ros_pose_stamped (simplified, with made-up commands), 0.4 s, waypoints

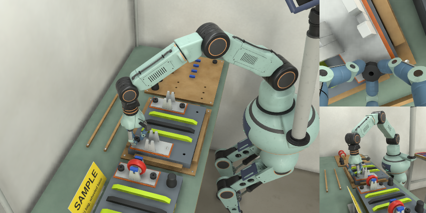R 534 240 54, -10 3 -99, 94 33 -8, 19, tips 0 -19 146, 15 7 146, -14 7 145. Base. Camera 384 1141 1074, 5 -73 -68, -100 -7 1
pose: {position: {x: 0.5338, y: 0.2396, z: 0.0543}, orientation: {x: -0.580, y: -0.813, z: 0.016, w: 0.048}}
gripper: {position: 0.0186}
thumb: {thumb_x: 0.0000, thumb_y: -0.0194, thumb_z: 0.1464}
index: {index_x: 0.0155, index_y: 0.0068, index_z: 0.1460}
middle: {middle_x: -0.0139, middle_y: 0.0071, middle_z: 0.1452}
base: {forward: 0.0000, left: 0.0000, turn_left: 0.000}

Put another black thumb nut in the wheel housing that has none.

pose: {position: {x: 0.5317, y: 0.2373, z: 0.0543}, orientation: {x: -0.885, y: -0.463, z: 0.035, w: 0.038}}
gripper: {position: 0.0039}
thumb: {thumb_x: 0.0010, thumb_y: -0.0015, thumb_z: 0.1374}
index: {index_x: -0.0025, index_y: -0.0045, index_z: 0.1350}
middle: {middle_x: -0.0003, middle_y: -0.0062, middle_z: 0.1362}
base: {forward: 0.0000, left: 0.0001, turn_left: 0.000}
